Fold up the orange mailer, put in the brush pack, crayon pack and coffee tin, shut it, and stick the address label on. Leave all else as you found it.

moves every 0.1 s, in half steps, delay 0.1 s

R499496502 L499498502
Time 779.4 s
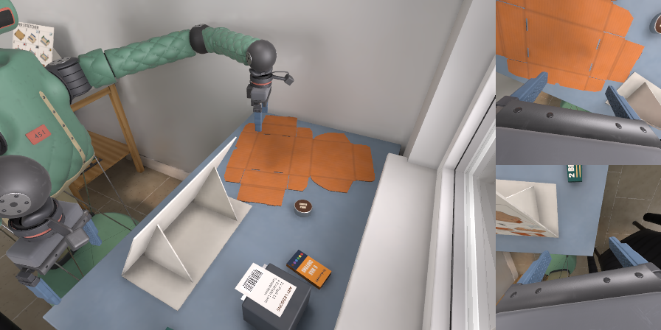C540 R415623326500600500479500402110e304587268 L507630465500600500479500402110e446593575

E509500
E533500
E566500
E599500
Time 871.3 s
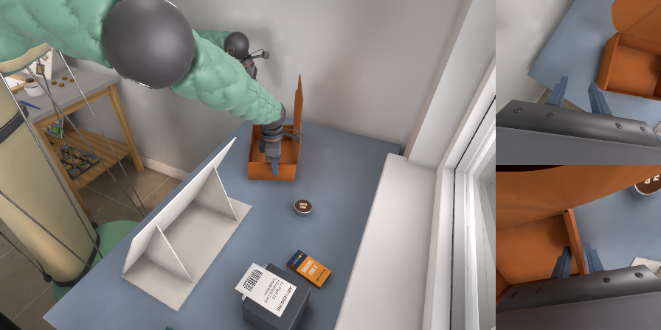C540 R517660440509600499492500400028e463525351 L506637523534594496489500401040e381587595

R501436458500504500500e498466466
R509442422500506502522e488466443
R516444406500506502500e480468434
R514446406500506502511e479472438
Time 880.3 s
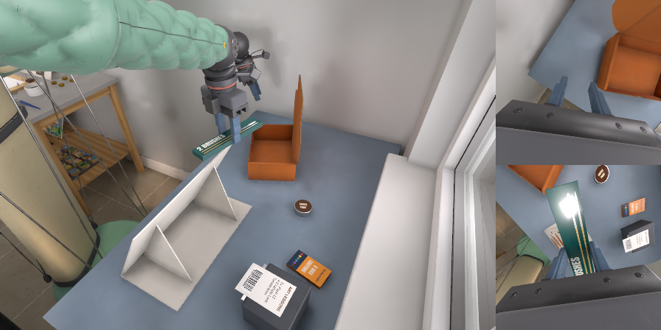C540 R486603408506600498572494431041e441500303 L506637523534594496489500401040e381587595

R514494603500480500500
R514498603500478498500e565510595
R517506601500478498500e561508598
R523514596500478498500
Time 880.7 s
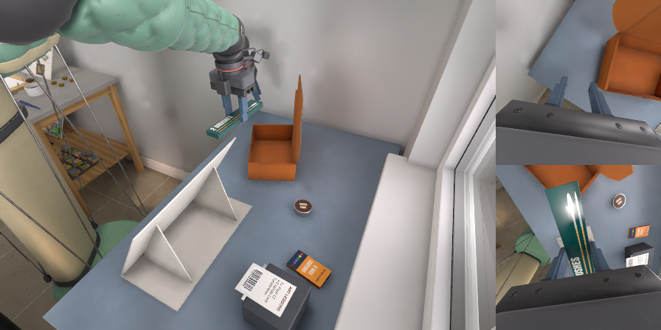C540 R490603432506600498583494444041e455501323 L506637523534594496489500401040e381587595

R531538581500476498500
R541558564500476498500
R548572553500478498500
R549574545500478498500e525548582
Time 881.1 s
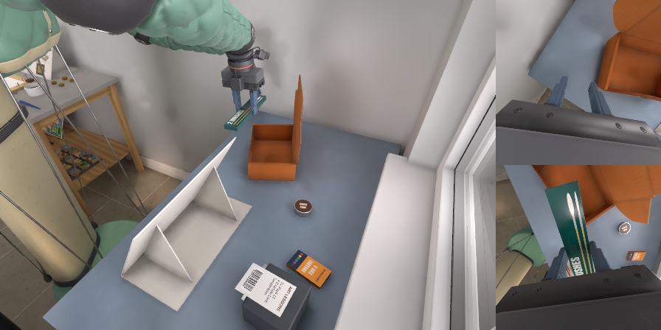C540 R498614449507600498591493460041e463509340 L506637524534594496489500401040e381587595

R549576543500478498500e521546580
R549576545500478498500
R549576545500478498500
R551576545500478498500
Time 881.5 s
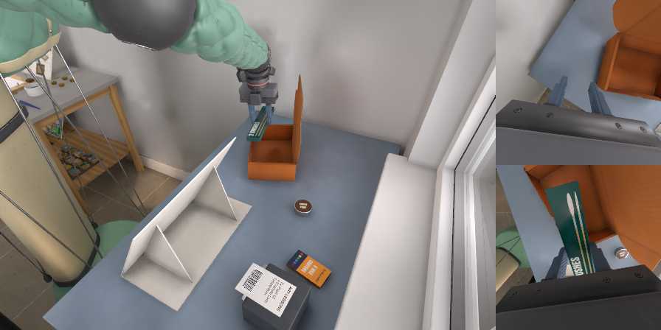C540 R511633461507600499597493478041e466519357 L506637524534594496489500401040e381587595

R551576545500480498500e504560590
R547570539500480496500e502556588
R527540521
R506512503
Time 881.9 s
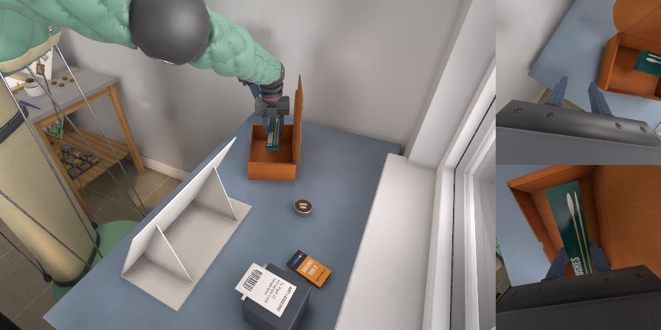C540 R520647470508600499599492491041e467529371 L506637524534594496489500401040e381587595

hold
hold
L498496498
hold
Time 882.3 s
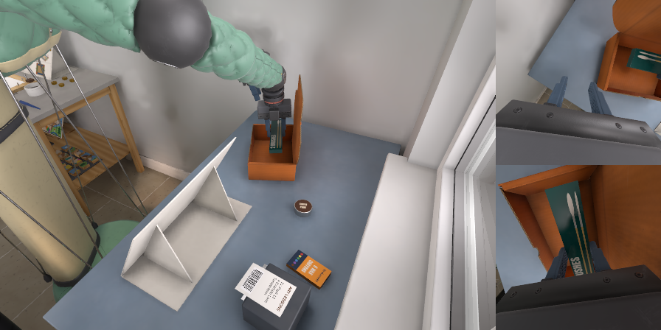C540 R520648470509600499599491491041e467529371 L506637523534594496489500401040e381587595

R500500498 L498496498
R498500496 L498496496
hold
hold
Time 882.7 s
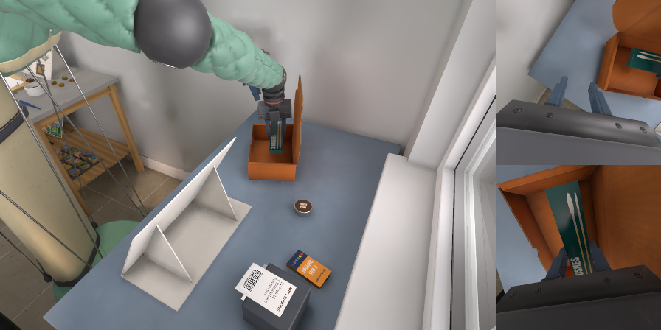C540 R520648470509600499599491491041e467529371 L506637523534594496489500401040e381587595

R498496496
hold
R504510498
R514534496
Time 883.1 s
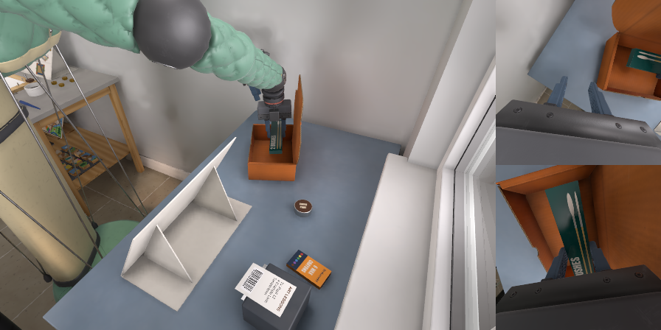C540 R520648469509600499599491490041e466530371 L506637523534594496489500401040e381587595

R516552496500498500500
R513556494e489548542
R509556495e489546544
R504560498e485550544
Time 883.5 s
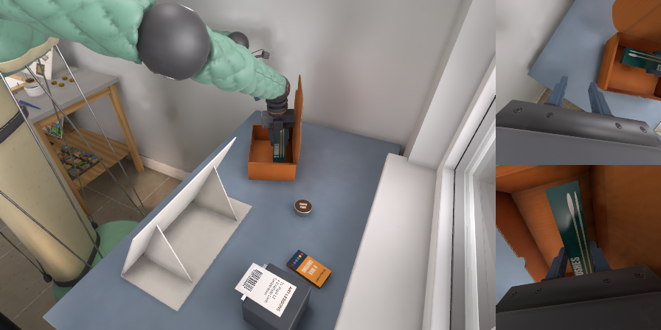C540 R524662469508600499599492491041e464538377 L506637523534594496489500401040e381587595

R500552498
R498538498
R498522498500500500511
R498508496
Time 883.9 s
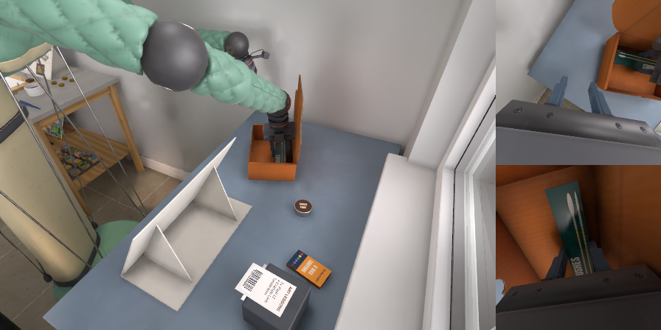C540 R525671469508600499599492491041e462545381 L506637523534594496489500401040e381587595

hold
hold
hold
hold
R498480498
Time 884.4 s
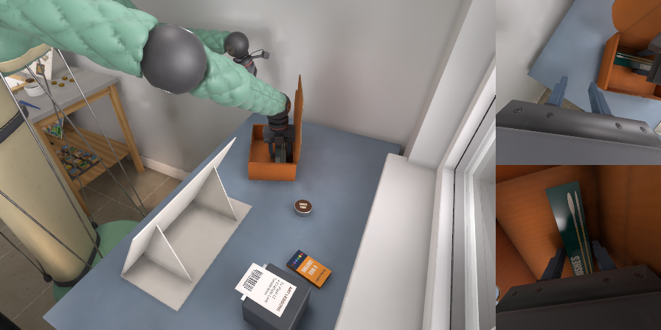C540 R525672468508600499599492491052e462545381 L506637523534594496489500401040e381587595

R496452498
R494432499e513468489
R490428499e513462487
R488428499e511466489
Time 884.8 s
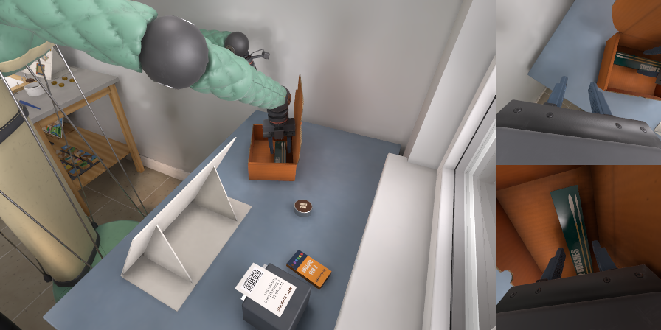C540 R524662469509600499599491491052e465536376 L506637523534594496489500401040e381587595

R488428499e509468489
R483432488500508500506e508470481
R476438464502524500500e501474456
R472442447502534502511e498474446
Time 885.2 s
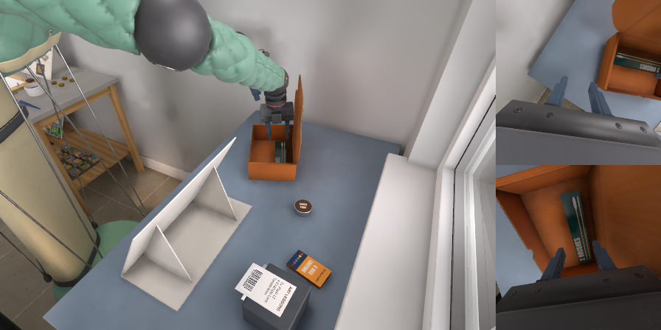C540 R521647467509600499599491486052e466527366 L506637523534594496489500401040e381587595

R471442441502536502500
R469444443502536502506
R469442443502536502500
R470442445500536502506
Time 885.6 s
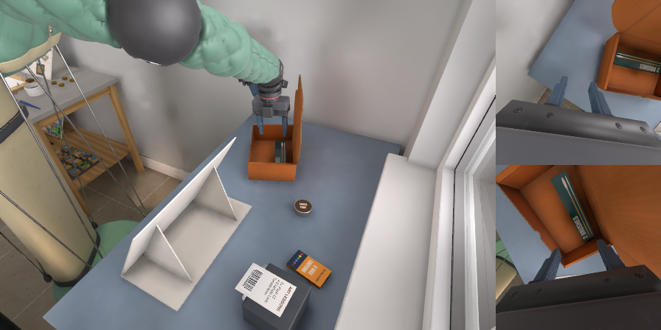C540 R515635454508600499591492460069e464520350 L506637523534594496489500401040e381587595

R469442443500536502500e488472449
R471444443502536502505
R473450443502536502500
R483464440502536502500
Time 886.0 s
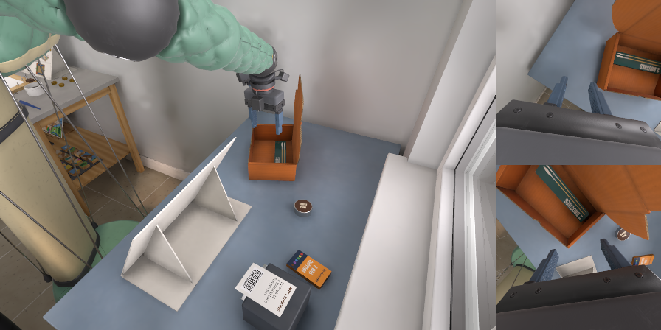C540 R509623442507600498577493436080e460513336 L506637523534594496489500401040e381587595

R495482436502536502500
R504502431500534502500e482508468
R516518428500534502500e483510472
R522524427502536500503e481518472
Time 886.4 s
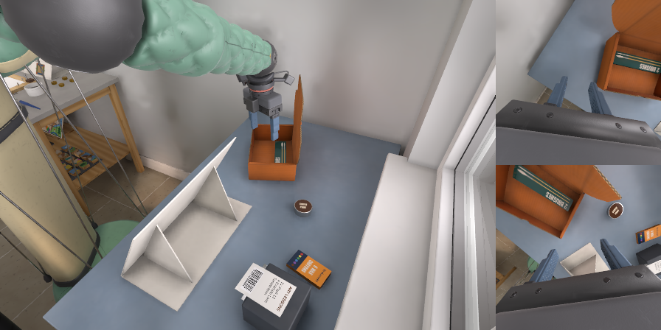C540 R509621428505600497557495418080e455513325 L506637523534594496489500401040e381587595

R522528425502538500500e479524472
R522528427502534500500e481524478 L498496498
R524528423502536500500e481522478
R522528427502536500500e484522484
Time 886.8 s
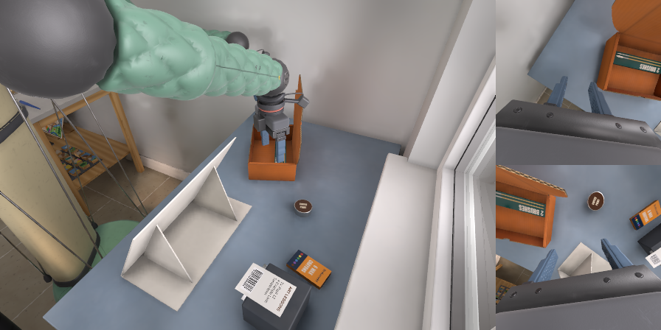C540 R514628412504600497532496405083e449516317 L506637523534594496489500401040e381587595

R524528425500536500500e484524486
R524528427500536502500e487522489
R522528427502536502500e487522489
R524526429502534500500e487522491
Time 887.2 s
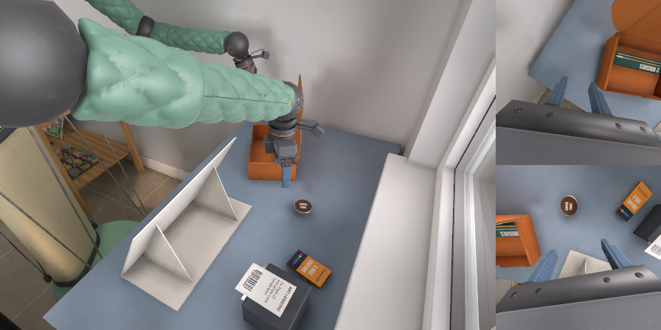C540 R520634396502600498504497400083e444519312 L506637523534594496489500401040e381587595

R522528429502534500500e489524495
R522528425500536500500e490526497
R524526427500536498500e492524499
R522528429502536500500e494524503
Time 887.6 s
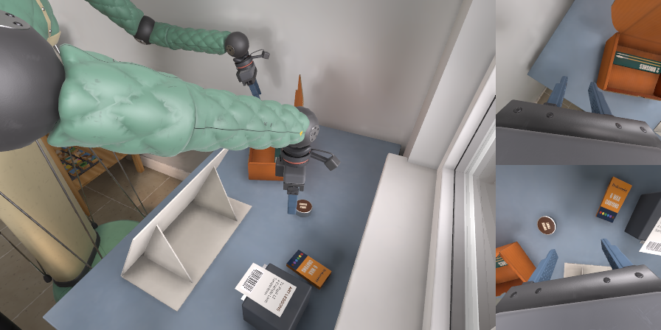C540 R526642377501600498474499403083e440523308 L506637523534594496489500401040e381587595

R522528427502536500500e496524504
R524526427500536500500
R522528429500536500500
R522528427502536500500
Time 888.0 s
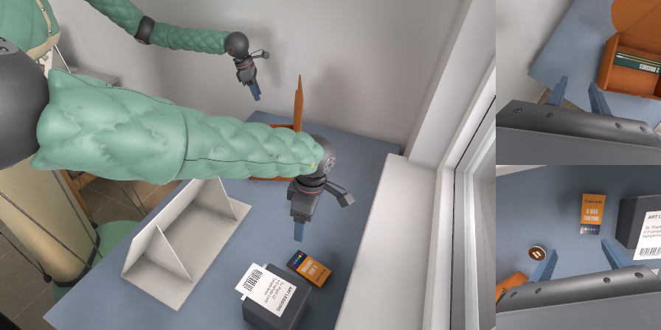C540 R531648363500600499451499413083e438527306 L506637523534594496489500401040e381587595

R522526427502536500500
R516534446500526500500e509530527
R508544479500512498500e518534538
R500552498
